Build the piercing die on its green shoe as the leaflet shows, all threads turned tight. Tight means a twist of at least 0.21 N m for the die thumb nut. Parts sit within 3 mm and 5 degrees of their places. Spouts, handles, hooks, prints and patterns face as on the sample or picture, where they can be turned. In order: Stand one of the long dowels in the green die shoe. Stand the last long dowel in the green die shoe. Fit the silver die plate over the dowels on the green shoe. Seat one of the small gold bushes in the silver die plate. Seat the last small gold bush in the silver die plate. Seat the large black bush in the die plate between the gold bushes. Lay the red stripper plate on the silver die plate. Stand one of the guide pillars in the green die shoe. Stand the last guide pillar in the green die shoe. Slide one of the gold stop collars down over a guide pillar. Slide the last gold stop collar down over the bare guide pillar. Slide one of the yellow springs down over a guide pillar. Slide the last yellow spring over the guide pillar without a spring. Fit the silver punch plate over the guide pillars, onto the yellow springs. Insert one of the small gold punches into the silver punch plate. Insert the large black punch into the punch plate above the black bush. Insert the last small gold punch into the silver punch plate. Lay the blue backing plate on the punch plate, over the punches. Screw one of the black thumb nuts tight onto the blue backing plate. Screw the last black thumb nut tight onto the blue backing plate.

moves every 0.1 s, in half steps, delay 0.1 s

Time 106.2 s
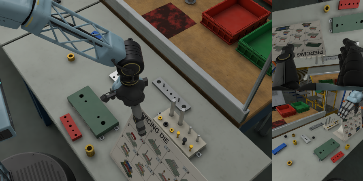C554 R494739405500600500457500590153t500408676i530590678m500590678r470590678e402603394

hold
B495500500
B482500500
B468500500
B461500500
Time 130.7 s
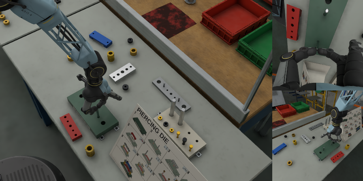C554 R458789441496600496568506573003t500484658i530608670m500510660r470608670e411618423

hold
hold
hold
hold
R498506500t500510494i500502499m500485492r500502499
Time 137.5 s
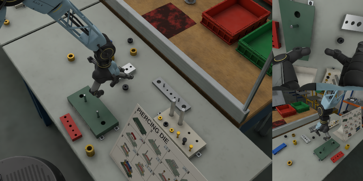C554 R468789468500600500572500569046t500465659i530625657m500534662r470625657e413624436

R541526610500506498500t500488513m500510512
R541528610500508498500t500488508m500510507
R541528608502508498500t500489503m500510503
R536528597502506498500t500489501m500510501
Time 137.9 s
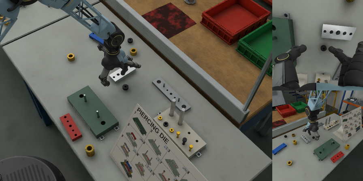C554 R476794491500600500575500566077t500449675i530625657m500549677r470625657e417635450

R531526583t500489500m500511500
R521524560t500490500m500511500
R515520539502502498500t500490499m500512500
R506512519t500489499m500512500
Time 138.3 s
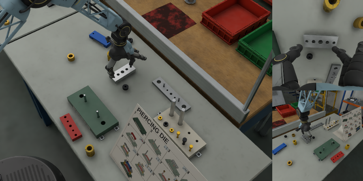C554 R483800508500600500577500564103t500436677i530625657m500562678r470625657e420646460

R503506508t500486500m500511500
Rt500487500m500511500
Rt500487500m500511500
R500500498t500490500m500508500
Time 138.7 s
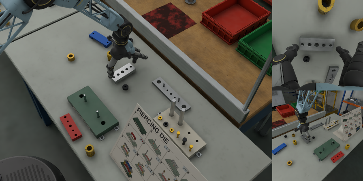C554 R484801511501600501577499563132t500422676i530625657m500576679r470625657e421648462

Rt500494500
Rt500499500
hold
hold
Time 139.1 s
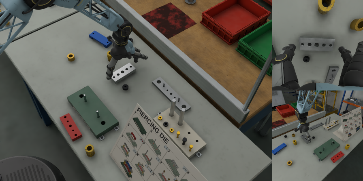C554 R484801510501600501577499563148t500413676i530625657m500584678r470625657e421648461

hold
R498508500500498500500
R498518500
R496526500
R498528500
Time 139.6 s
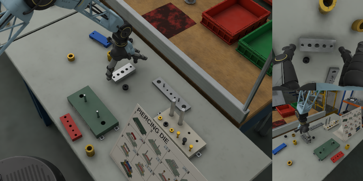C554 R483804510501600501577499564147t500414676i530625657m500584678r470625657e422649462

R498524500
R500520500t500502500m500499500
R500514500t500505500m500496500
R500508500
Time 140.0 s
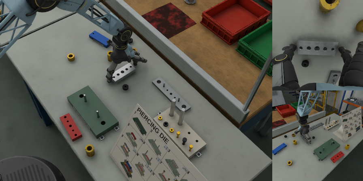C554 R483808511501600501577499564145t500415676i530625657m500584679r470625657e423652463

R500504500t500503500m500496500
Rt500502499m500496499
Rt500502499
Rt500503500m500496500
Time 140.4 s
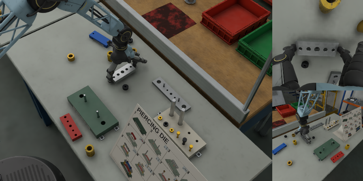C554 R483809511501600501577499564135t500419676i530625657m500577678r470625657e423653463

Rt500498500m500495500
Rm500495500
Rt500501500m500499500
Rt500516503i500497503m500479503r500497503
Rt500531503i500493506m500456500r500493506
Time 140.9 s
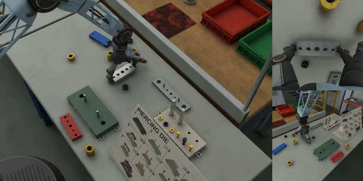C554 R483809511501600501577499564132t500419676i530625657m500574678r470625657e423653463

Rt500541502i500493506m500439494r500493506
Ri500492506r500492506
R500490500498500500500t500540501i500492506m500439493r500492506
R500476498i500492506r500492506
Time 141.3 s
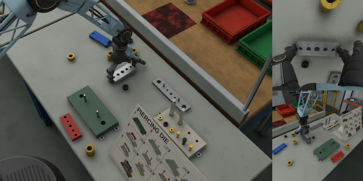C554 R483809511501600501577499564127t500422676i530616664m500572678r470616664e423653463

R497452492500496500500i500492505r500492505
R490424479500492500500i500492505r500492505
R483412468500482500500i500493504r500493504
R477426464500472500500i500493504r500493504
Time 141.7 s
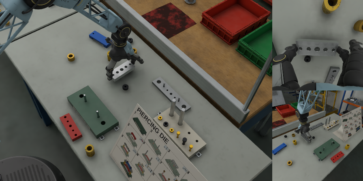C554 R482800508501600500575499567127t500422676i530606671m500572678r470606671e421647461

R477448462500464500500
R478464456500462500500i500495502r500495502
R476468456500460502500
R472472453500462502500i500496502r500496502
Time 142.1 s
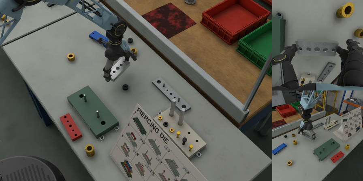C554 R477791500501600501556499583127t500422676i530599674m500572678r470599674e417636452

R472474453500462502500i500496502r500496502
R472478451500462500500
R472480449500462500500
R472484451500462502500
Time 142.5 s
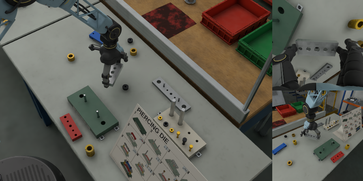C554 R472787491501600501531498595127t500422676i530595676m500572679r470595676e416630442

R472486451500462502500
R472486451500462502500
R470486449500462500500
R470488449498462500500
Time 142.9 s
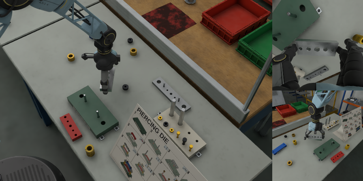C554 R466786481499600502505498600127t500422676i530595676m500572679r470595676e415625433

R472490451498462500500
R472490451500462502500
R472490449500462502500
R472488449500464500500
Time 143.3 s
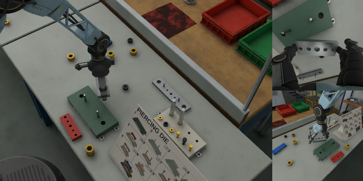C554 R460785471499600501478499597127t500422676i530595676m500572679r470595676e414621425

R470490451500464500500
R470492451500462500500
R470494447500464502500
R470494447500468502500
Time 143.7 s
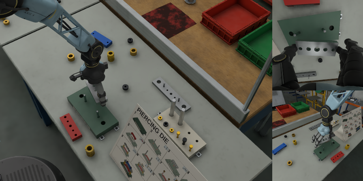C554 R454784461499600501453498588127t500422676i530595676m500572679r470595676e412618417

R472496451500476502500
R477498462500486500500
R486500475
R493500487
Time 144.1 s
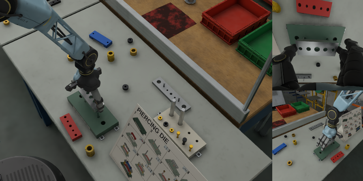C554 R449785453498600501440498580127t500422676i530595676m500572679r470595676e411616410

R496498496498500500500
R498496498
hold
hold
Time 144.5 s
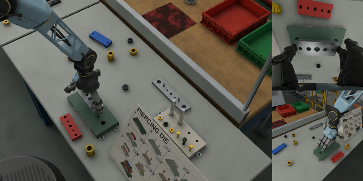C554 R449786452498600501440499580127t500422676i530595676m500572679r470595676e411616410

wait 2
R498500500
R498506498
R498508498
R500504500
